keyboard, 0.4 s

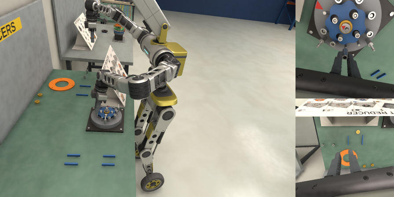R -307 472 1301, 0 100 0, 25 0 -97, 20. L -201 715 895, -18 98 -8, 40 0 -92, 14. Base. Camera 824, 7 56 82, 99 -12 0

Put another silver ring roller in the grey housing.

L> d1 f7 x14
